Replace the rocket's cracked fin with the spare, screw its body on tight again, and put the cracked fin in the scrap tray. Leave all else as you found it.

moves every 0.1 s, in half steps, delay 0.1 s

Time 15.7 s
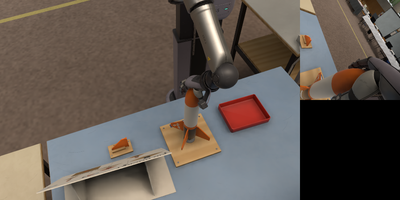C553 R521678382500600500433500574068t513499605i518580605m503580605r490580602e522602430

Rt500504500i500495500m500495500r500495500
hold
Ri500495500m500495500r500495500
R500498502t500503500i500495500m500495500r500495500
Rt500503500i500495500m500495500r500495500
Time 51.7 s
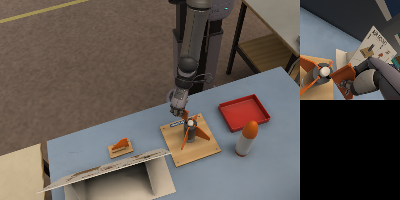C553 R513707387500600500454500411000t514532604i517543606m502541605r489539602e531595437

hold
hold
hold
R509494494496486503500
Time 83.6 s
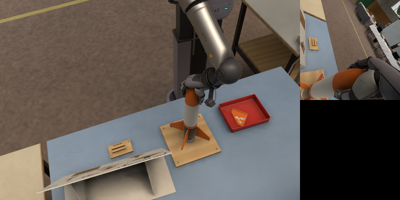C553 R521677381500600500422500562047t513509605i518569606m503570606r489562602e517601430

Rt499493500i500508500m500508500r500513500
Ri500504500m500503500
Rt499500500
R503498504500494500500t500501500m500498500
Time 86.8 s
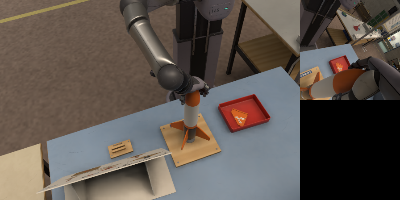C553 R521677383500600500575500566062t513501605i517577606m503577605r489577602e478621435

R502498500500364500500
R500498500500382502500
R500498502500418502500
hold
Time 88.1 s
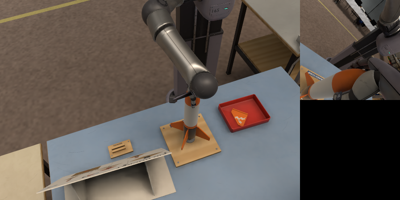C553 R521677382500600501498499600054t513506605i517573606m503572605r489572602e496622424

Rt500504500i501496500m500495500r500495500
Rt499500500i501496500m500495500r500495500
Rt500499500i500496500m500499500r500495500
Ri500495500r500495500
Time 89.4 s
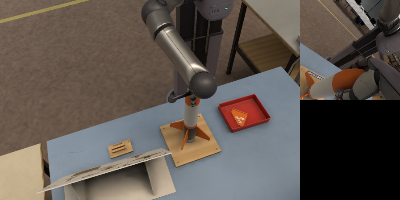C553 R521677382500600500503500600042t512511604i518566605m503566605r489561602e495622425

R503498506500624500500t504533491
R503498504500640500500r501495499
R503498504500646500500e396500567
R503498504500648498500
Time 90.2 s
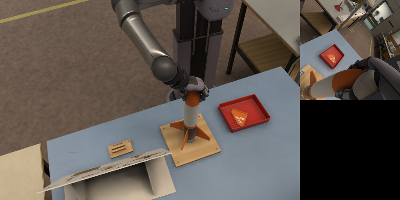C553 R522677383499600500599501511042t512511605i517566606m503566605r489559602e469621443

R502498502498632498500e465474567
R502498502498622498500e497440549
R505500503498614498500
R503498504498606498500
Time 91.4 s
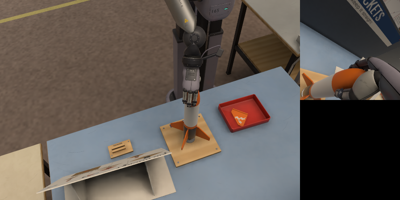C553 R522677382501600501470501405042t514511605i517566606m503566606r490558602e498584453

R500500502500646502500e593524443
R500500502500646502500
R500500502502646502500t501533490r500499500e566548437
R501500504502646502500
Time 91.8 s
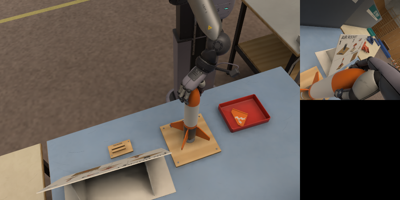C553 R522677381501600500410500457042t514511605i517565606m503565606r490557602e514587444

R501500504502642500500e536562439
R501500504500628500500
R501500504500606500500
R501498504500572500500
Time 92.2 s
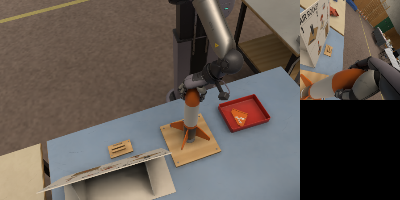C553 R521677381500600500406500535041t513511605i517565606m503566606r489558602e522596435

hold
Rt501531492i500480495m501489497r500499500
Rt500524495i500484497m500491498
hold
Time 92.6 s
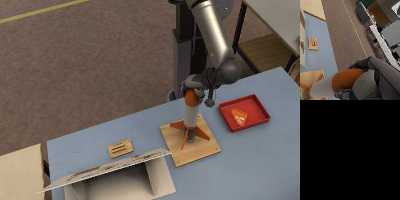C553 R521677382500600500422500563042t513511604i518565606m503566606r489558602e523600432

Rr499500500
Rt500514498i500491499m501495499r499500500
Rt500501500i500499500m501500500r501500500
Rt500499500i500501500m500501500r501501500
Rt500498500i500503500m500503500r501503500
Rt500497500i500504500m500504500r500505500
Rt500494500i500507500m500507500r500510500
Rt500492500i499509500m500509500r500515500
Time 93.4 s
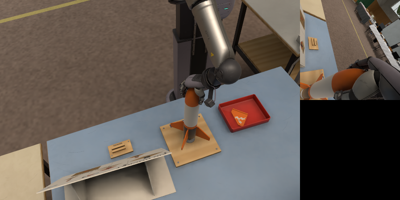C553 R521677382500600500422500562049t513507605i519569606m503569606r490562602e523600432

Rt500494500m500506500
Rt500498500r500509500
hold
R502500502500492500500t500501500
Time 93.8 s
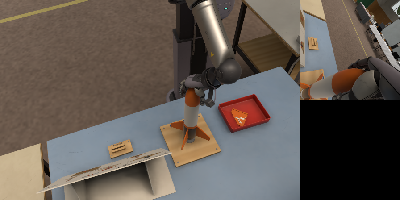C553 R521677382500600500422500562063t513501605i518577606m503576606r490576603e523600432

R502500502500478500500e495492505
R502498502500448500500
R502498502500412500500
R505498503498380500500e484446548
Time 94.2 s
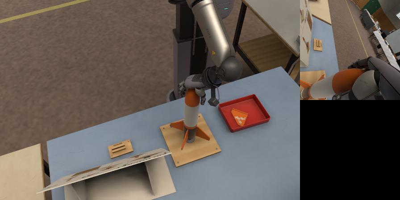C553 R521678381500600500413500549062t513502605i518577606m503576606r489577603e522599432

R507496503498360500500
R507496505498352500500e452442561
R507496503500352500500
R505498505500352500500e423460560
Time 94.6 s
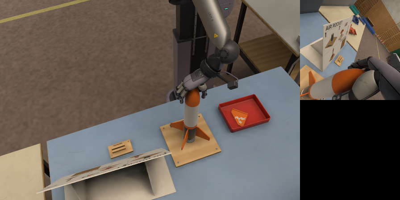C553 R522677381500600500403500475062t513502605i518577606m503576606r490577603e519590441

R505498505500352500500
R505498505500352500500e394486554
R505498507500352500500
R505500505498362500500
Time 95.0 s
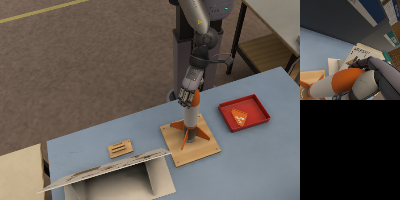C553 R522677382500600501453501412062t513502605i518577606m503576606r490577603e505584450

R503500506498382500500
R503500504498404500500
R502498502498418500500
R502496500498420500500
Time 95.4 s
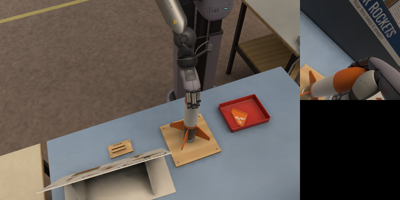C553 R522678383500600501517501401062t513502605i518577606m503576606r490577603e490586456

R500498500500414500500
R498500502500408500500
R496500503500400500500
R499498504500388500500
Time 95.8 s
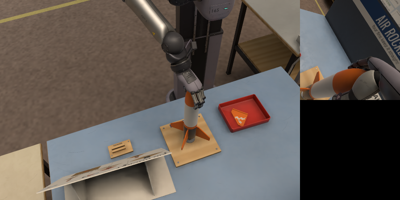C553 R522678382500600501560501420062t513502605i518577606m503576606r490577603e470603456

R499498504500376500500
R498498502500364498500
R498498500500356498500
R500498500499352496500
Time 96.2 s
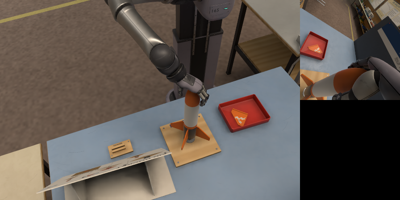C553 R521678383498600501597502476062t513502605i518577606m503576606r490577603e464619451

R502498502499350496500
R504498501499350496500
R504498501500350498500
R502498500500350500500
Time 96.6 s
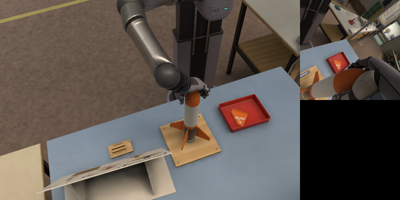C553 R521677383500600500583500556062t513502605i518577606m503576606r490577603e476621436

R502498500500354500500
R500498500500370502500e578508460
R500498502500396502500
R500498502500434502500
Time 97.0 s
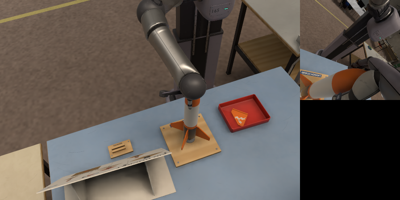C553 R521678382501600500519500598062t513502605i518577606m503576606r490577603e492622426

R500498502500466502500
hold
hold
hold
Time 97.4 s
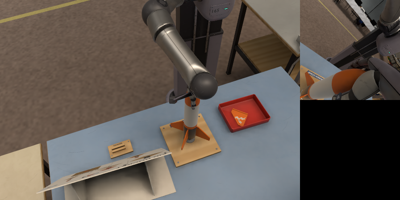C553 R521678382500600501498499600062t513502605i518577606m503576606r490577603e496622424

Ri500501500m500499500
Rt500504500i500497500m500495500r500496500
hold
Rt500504500m500495500r500496500
Rt500504500i500497500m500495500r500496500
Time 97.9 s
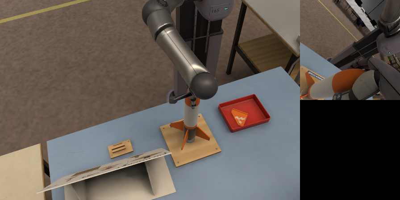C553 R521678382500600501498499600056t513505605i518575606m503572606r490574603e496622424

Rt500504500m500495500r500495500
Rt500504500i500497500m500495500
Rt500504500i500497500m500494500r500495500
Rt500504500m500499500r500495500
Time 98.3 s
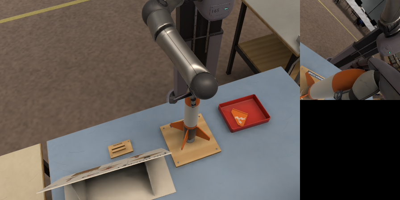C553 R521678382500600501498499600048t513508605i517572606m503567606r490569603e496622424

Rt500499500i500497500r500495500
Ri500497500m500500499r500495500
Ri500496500r500494500
Ri500495500r500494500
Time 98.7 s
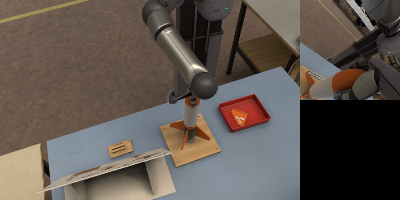C553 R521678382500600501498499600047t513508605i517568606m503567606r490563603e496622424

Ri500495500r500494500
Rt500502500i500499500r500501500
Rt501515498i500493498m500496499
Rt502528495i500486497m500492499
Rt502533492i500481496m500490498
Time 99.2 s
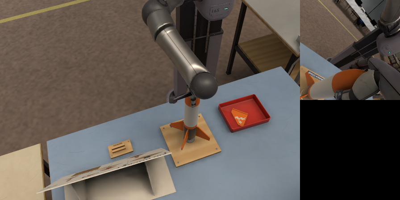C553 R521678382500600501498499600043t513510604i518566605m503567605r490560603e496622424

Ri499481496
R503498504498518500500t502532491i499479495m501487497r500494498
R503498504498544500500t502528493i499481496m501488497r500495499
R503498506498580500500t502523495i499484497m500490498r500496499
R501498504500610500500m500490498r500498500
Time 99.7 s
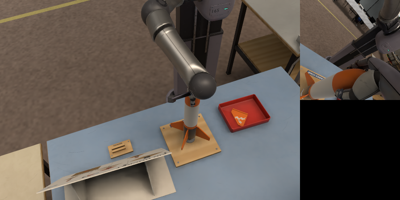C553 R521678382500600500506500600041t513511605i518565605m504566605r489559602e495622425

R503498504500630500500
R503498504500640500500t501526494
R503498504500646498500t502529493i499482496m501489498r501497499
R503498504500646498500t502532491i499480495m501488497r501496499e393502584
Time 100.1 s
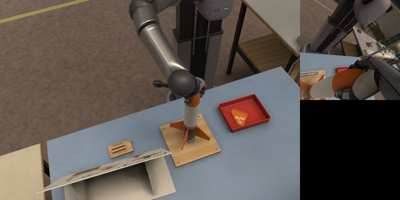C553 R522678383499600500565501576041t513511605i518565605m503566605r489559602e484621431

R502498502500648498500t502533490i499479495m500487497
R502498502500646498500
R502498502500644498500
R502498502498640498500
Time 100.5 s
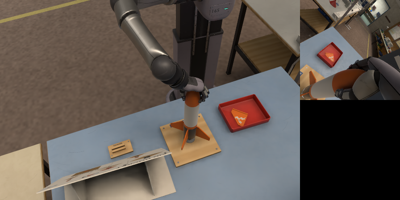C553 R522678383499600500600501504041t513512604i518565605m503566605r490559602e468621444

R502498502498632498500
R504498501498620498500e528396542
R504500501498610498500
R502498502500600500500
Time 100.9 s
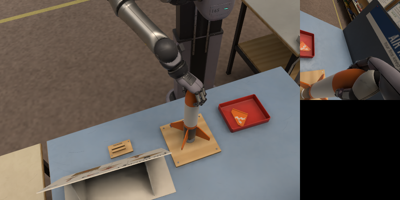C553 R523678382500600500576501434041t513512604i518565606m503566605r490559602e464614455

R500498502500588500500
R498498502500580502500
R499498504500574502500
R499498504500582502500
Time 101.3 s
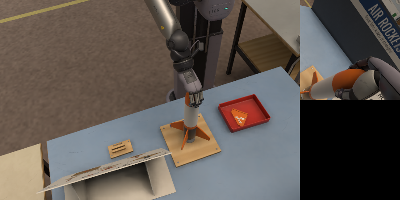C553 R523678382501600500533500405041t513512604i518565606m503566606r490559602e488587456

R498498502500594502500
R498498502498610502500
R498500502498624502500
R498500502500636502500e617534493
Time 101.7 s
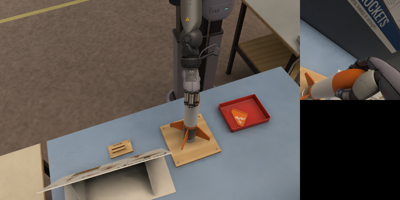C553 R523678381501600501483501401041t513512604i518565606m503566606r490559602e527580456

R501500504500642502500e565534476
R501500504502644502500e522534455
R499500504500644502500e505542440
R499500504500640502500
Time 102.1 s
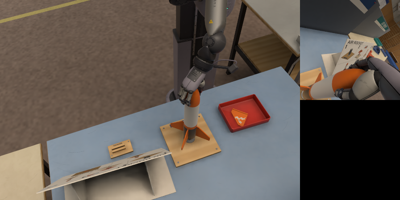C553 R522678381501600500419500441041t514512604i518565606m503566605r490559602e542585453

R501500504500626502500
R501498506502604500500
R501498506502578500500
R501498506500556500500m501487496r500496499e490526469
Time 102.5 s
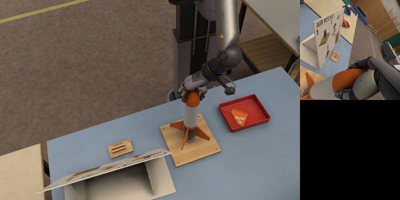C553 R522678381500600500400500510041t511511604i518564606m503566606r490559602e543593443

R503498508500540500500
R503498508500530500500
R503498508500526500500t508534491
R503498508500522500500
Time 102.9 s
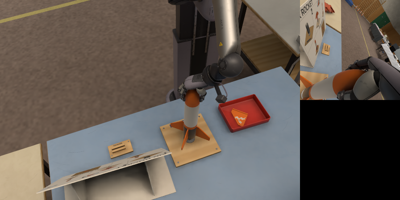C553 R521678381500600500407500536041t507511604i520563606m505567605r489560602e542596439

Rt512534491m499486496
Rt514534491
Rt516534491
hold
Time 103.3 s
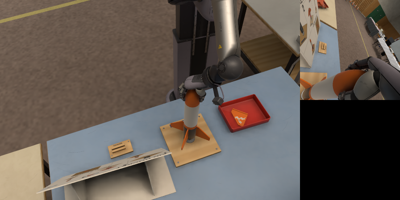C553 R521678381499600500410500544041t505511604i521563606m505567605r489560602e541598438

Rt517535490
hold
R503498508502510498500
R503498508500518498500t518535489i495480494m499486496
R503498506500522500500
hold
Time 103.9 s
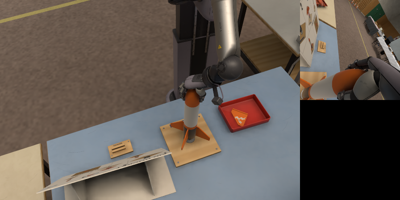C553 R521678382500600500411500546041t508511604i520564606m504565605r489558602e541598437

R502498500500510500500t518536489r500501500
hold
hold
R502496502t514526495i498484497m500491498r500499500
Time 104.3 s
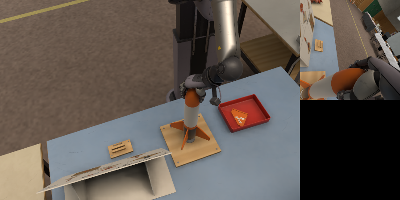C553 R522678382500600500414500551041t508511604i519564606m504565605r489558602e541599437

R502494500t505507500i499495500m500497500r500499500
Rt500499500i500501500m500501500r500501500
Rt500498500i500502500m500502500r500503500
Rt500497499i500503499m500503499r500504500
Rt501495500i500504500m500504500r500506500
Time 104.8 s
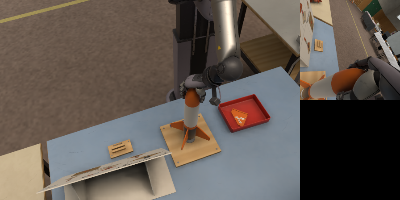C553 R522678381500600500415500552046t508509604i519567606m504568605r489559602e541599437

R501498504t503489500i499512500m500513500r500516500
R501494504t503484500i499518500m500519500r500520501
R501476504500494500500t503484499i499518498m500518500r500520501
R500450502500486500500r500514500
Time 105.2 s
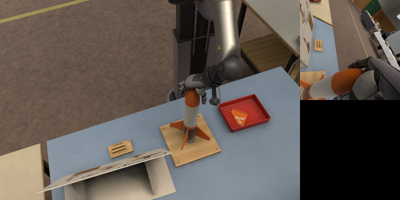C553 R522677381500600500415500552074t510496604i519583606m503583605r489577603e541599437

R498412502500474500500t502496499m500504500r500509499
R494382501500462500500r500506499
R470370493500452500500
R447376485500448500500e458444548
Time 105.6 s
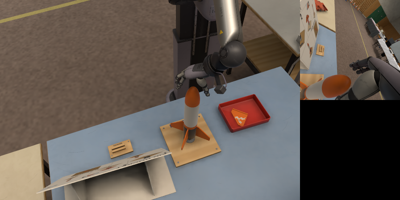C553 R521663381500600500408500539080t512489603i518587605m503590605r489589602e540593442

R436402481500452500500i500502499e451456535
R440430480500462500500e456468524
R461460489500476502500e472484513
Re487492506
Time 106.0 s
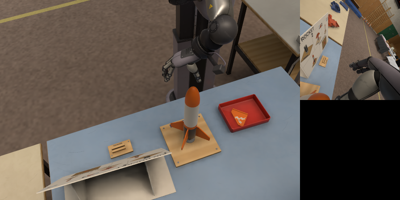C553 R511648378501600500401501515080t513489603i518586605m503590605r489590602e534585449

hold
hold
hold
hold
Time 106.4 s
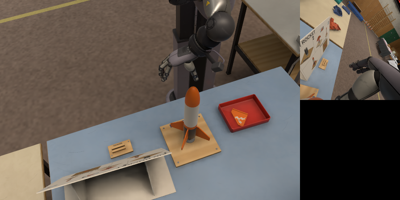C553 R510647378500600500401500511080t513489603i518586605m503590605r489590602e532584449

hold
hold
hold
hold
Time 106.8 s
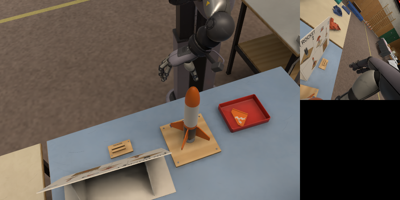C553 R510647378500600500401500512080t513489603i518586605m503590605r489590602e532584449

hold
hold
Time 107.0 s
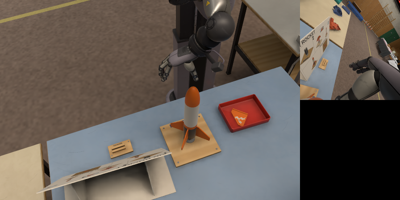C553 R510647378500600500401500512080t513489603i518586605m503590605r489590602e532584449

hold
hold
hold
hold
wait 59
done
